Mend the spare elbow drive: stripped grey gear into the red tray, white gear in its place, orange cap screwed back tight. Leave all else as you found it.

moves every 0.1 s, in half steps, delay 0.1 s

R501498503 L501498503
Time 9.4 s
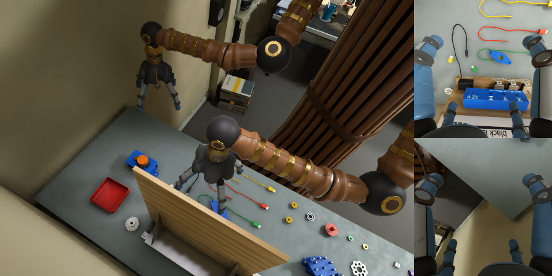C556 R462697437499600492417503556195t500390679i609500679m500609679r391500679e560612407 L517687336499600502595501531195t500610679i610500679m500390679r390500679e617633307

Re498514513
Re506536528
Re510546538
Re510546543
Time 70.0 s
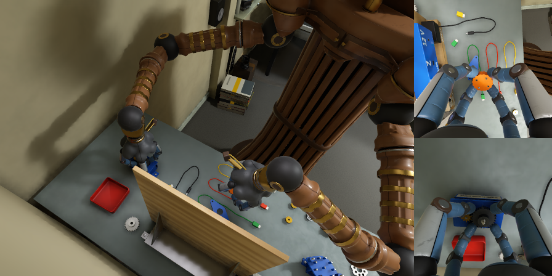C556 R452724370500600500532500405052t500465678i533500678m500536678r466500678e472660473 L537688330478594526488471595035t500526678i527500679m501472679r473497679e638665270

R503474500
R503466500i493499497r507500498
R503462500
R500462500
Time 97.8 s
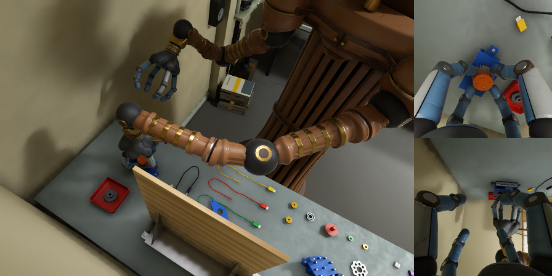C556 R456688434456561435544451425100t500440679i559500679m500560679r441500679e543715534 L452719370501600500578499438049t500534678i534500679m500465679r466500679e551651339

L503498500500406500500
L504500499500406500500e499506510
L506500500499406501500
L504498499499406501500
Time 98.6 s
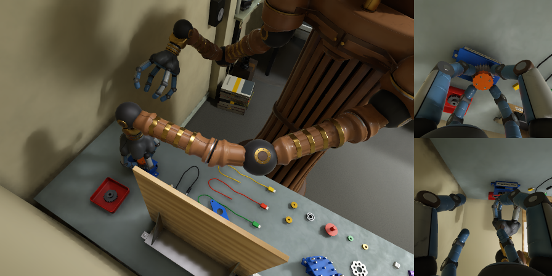C556 R456689434456561435544451425100t500440679i559500679m500560679r441500679e543715534 L452719370501600501564499577049t500534678i534500679m500465679r466500679e552655341

L506500500499406501500e500508506
L504498499499406501500
L503496500500406500500
L503498500500406500500
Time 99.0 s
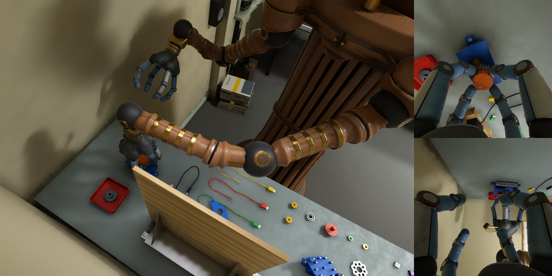C556 R456689434456561435544451425100t500440679i559500679m500560679r441500679e543715534 L452719370500600501506499600049t500534678i534500679m500465679r466500679e552657340

L504500501500408500500e497504511
L504498501499428501500
L503496500499466501500
hold
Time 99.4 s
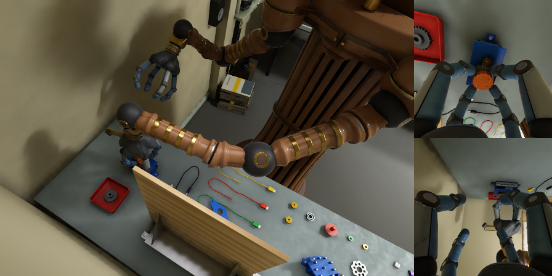C556 R456689434456561435544451425100t500440679i559500679m500560679r441500679e543715534 L452719370500600500448500586049t500534678i534500679m500465679r466500679e552659341

hold
L503498500500504500500t500498500i498500500m500504499r504500499
L503498500500508500500t500496500i495500500m500506499r506500499
L503498500500512500500m500505500r505500500
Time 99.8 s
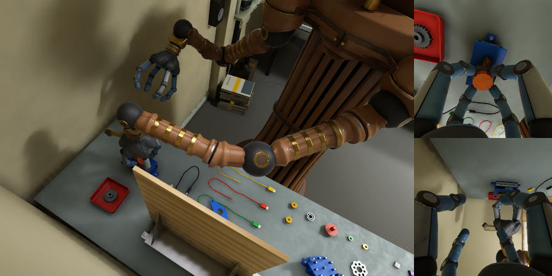C556 R456689434456561435544451425100t500440679i559500679m500560679r441500679e543715534 L452719370500600500451500587044t500532678i532500679m500468679r469500679e552659342

L504498499501518501500t500496500i495500500m500504500r504500500
L504496499501534501500t500496500i495500500m500505500r505500500
L503498500500552500500t500496501i500501500m500500499r499500500e493482504
L503498500500572500500t500498499i495501498m500504498r505500498e493466496
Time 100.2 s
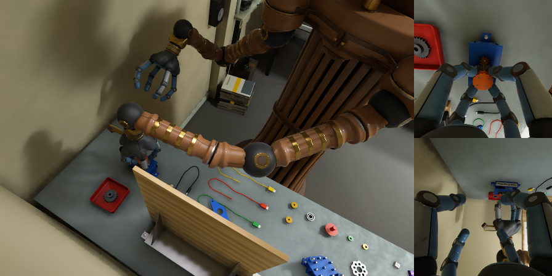C556 R456688434456561435544451425100t500440679i559500679m500560679r441500679e543715534 L452719370500600500475499597038t500529679i529499680m500471679r471500680e552658341

L503498500500586500500t500495496i488501494m500511494r512500494e494464494
L504498499500592500500t500491494i482501491m501519491r518500491
L504498499500594500500t500490495i482500491r518499491
L503496500501594499500
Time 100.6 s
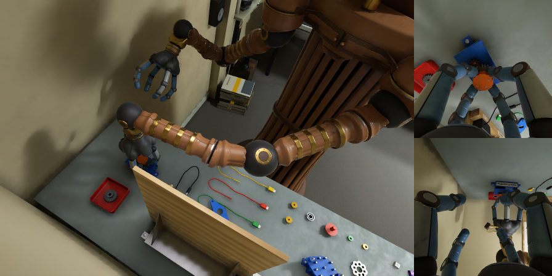C556 R456689434456561435544451425100t500440679i559500679m500560679r441500679e543715534 L452720370500600500534500594036t500528678i528500678m500473678r473500678e552653339

L504496501501594499500e493484510
L504496501501594501500
L503496500501594501500
L503496500500594500500
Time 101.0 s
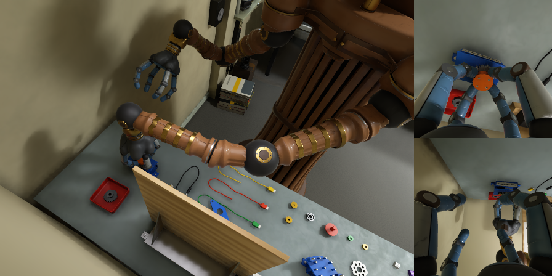C556 R456689434456561435544451425100t500440679i559500679m500560679r441500679e543715534 L452720370500600501592500540036t500528678i528500678m500473678r473500678e552651338

L504496501500594500500e493486510
L504496501500594500500
L503496500500594500500
L503496500500594500500
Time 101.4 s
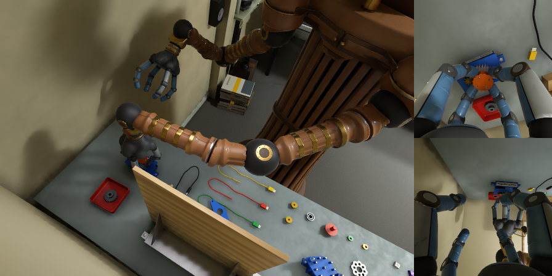C556 R456689434456561435544451425100t500440679i559500679m500560679r441500679e543715534 L452720370500600500595500468036t500528678i528500678m500473678r473500678e551650338

L506496500500594500500e496492507
L506496500500594500500
L503496500500594500500
L503496500500594500500e497490508
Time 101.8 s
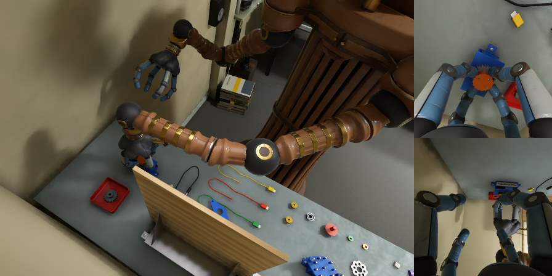C556 R456689434456561435544451425100t500440679i559500679m500560679r441500679e543715534 L452720370501600500550500413036t500528678i528500678m500473678r473500678e551649338

L506496500500594500500
L506496500500594500500
L504496499500594500500
L504496499500594500500e496490507
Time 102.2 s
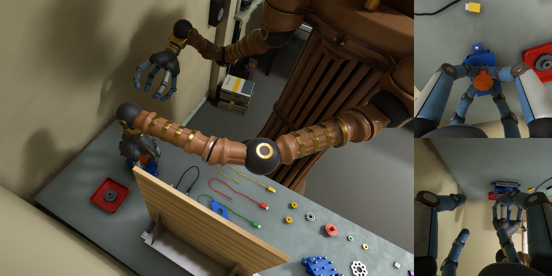C556 R456689434456561435544451425100t500440679i559500679m500560679r441500679e543715534 L452720370500600500489500401036t500528678i528500678m500473678r473500678e551648338

L504496499500594500500
L503496500500594500500
L504496499500594500500
L504496499501594501500e497492503
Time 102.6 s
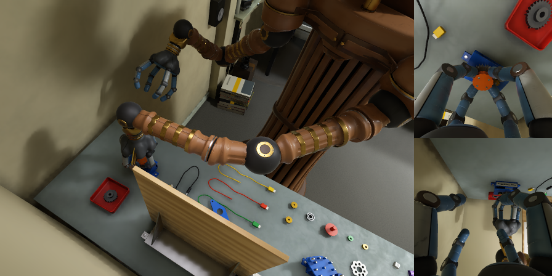C556 R456689434456561435544451425100t500440679i559500679m500560679r441500679e543715534 L452720370500600499420500440036t500528678i528500678m500473678r473500678e551646337

L503496500501594501500
L503496500499594501500
L503496500499576501500
L503496500500538500500t500490495i483499491
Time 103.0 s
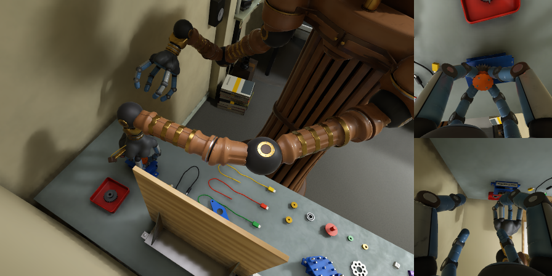C556 R456689434456561435544451425100t500440679i559500679m500560679r441500679e543715534 L452720370499600499400499498036t500528678i528500678m500473678r473500678e551646337

hold
hold
Lm502516493
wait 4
L503494500500498500500t500495498i490499496m501509496r510499496
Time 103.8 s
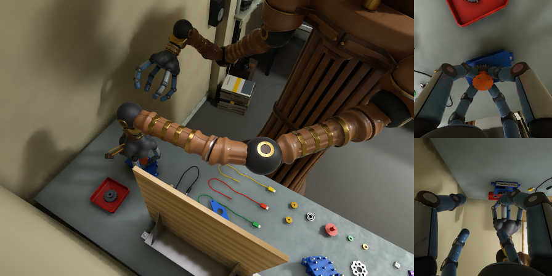C556 R456689434456561435544451425100t500440679i559500679m500560679r441500679e543715534 L452720370500600500400500507036t500528678i528500678m500472678r473500678e551646337

L503494500500494500500t500499500i499500500m500501500r501500500
L503496500501490501500t500501500i501500500m500499500r499500500
L503496500500484503500t500502500i501500500m500499500r499500500
L504496499499466501500t500502499i501500499m500499499r498501499e496496507
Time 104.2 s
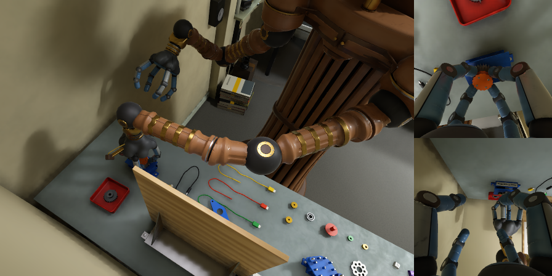C556 R456689434456561435544451425100t500440679i559500679m500560679r441500679e543715534 L452719370500600500400500501039t500529678i530500679m500470679r471499679e551646337

L504498501500448500500t500503499i502500499m499498499r498501499
L503498500500428500500t500505500i505500499m499495499r494501499
L503498500500412500500t500504501i505500500m499494500r494500500e496502513
L503498500500408500500m500496501r496500501
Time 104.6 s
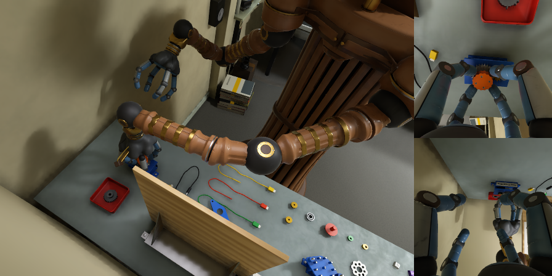C556 R456689434456561435544451425100t500440679i559500679m500560679r441500679e543715534 L451719370500600499414499449048t500534678i534500678m500466678r466500678e551646337

L504498499500406500500t500501501
L506498500500406500500e499504510
L504500501500406500500t500501500
L503498500500406500500
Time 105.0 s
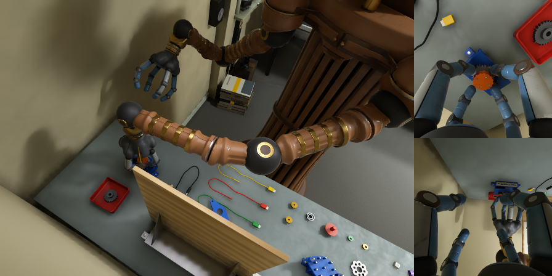C556 R456688434456561435544451425100t500440679i559500679m500560679r441500679e543715534 L452719370500600499461499408052t500535679i535500678m500464679r464500679e551646337

L503498500500406500500
L504498499500406500500
L504498501500406500500
L503498500500406500500
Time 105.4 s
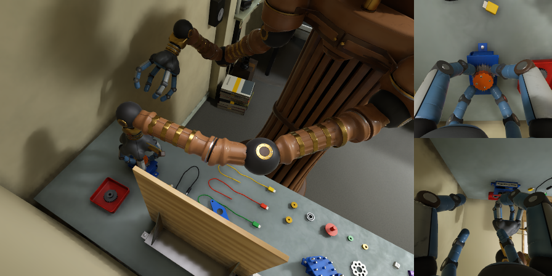C556 R456689434456561435544451425100t500440679i559500679m500560679r441500679e543715534 L452719370500600500541500409052t500536678i535500678m500464679r464500679e551649338

L503498500500406500500e496502513
L504498499500406500500
L503496500500408500500
L504498501500408500500
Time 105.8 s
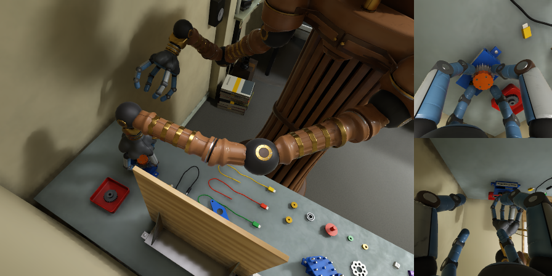C556 R456689434456561435544451425100t500440679i559500679m500560679r441500679e543715534 L452719370501600500587499451052t500536678i535500678m500464679r464500679e551650339

L504498501500406500500e496502510
L504498499500406500500
L503498497499406501500
L503498500500406500500
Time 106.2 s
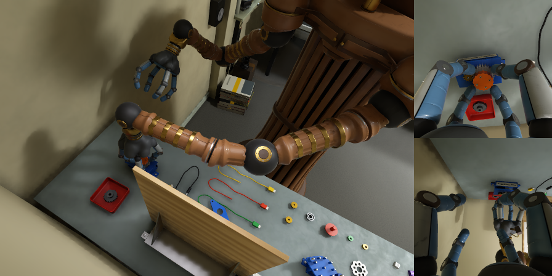C556 R456689434456561435544451425100t500440679i559500679m500560679r441500679e543715534 L452719370500600500595499530052t500536678i535500678m500464679r464500679e552652339

L504498501500406500500e497504511
L506498500500406500500
L504498499499406501500
L504500499499406501500e499506507
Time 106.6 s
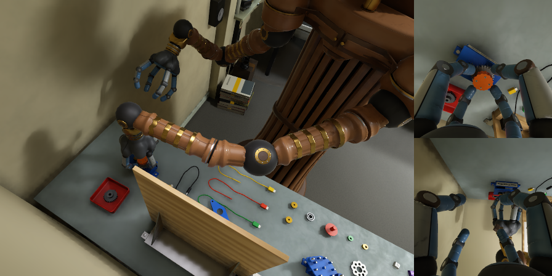C556 R456689434456561435544451425100t500440679i559500679m500560679r441500679e543715534 L452719370500600501559499581052t500536678i535500678m500464679r464500679e552654340

L503498500500406500500
L503496500500406500500
L504498501500408500500
L503498500499408501500e499506510
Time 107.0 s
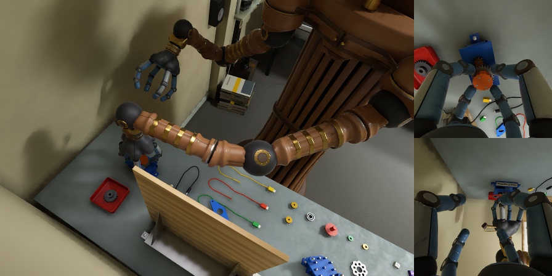C556 R456689434456561435544451425100t500440679i559500679m500560679r441500679e543715534 L452719370500600501490499599052t500536678i535500678m500464679r464500679e552656341

L503498500499424501500
L504498499500462500500
hold
hold
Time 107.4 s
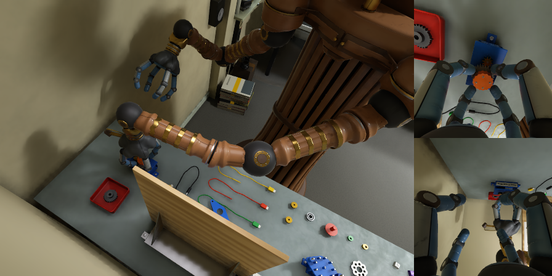C556 R456689434456561435544451425100t500440679i559500679m500560679r441500679e543715534 L452719370500600500449500586052t500536678i535500678m500464679r464500679e552657341

hold
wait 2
L503500500
hold
hold
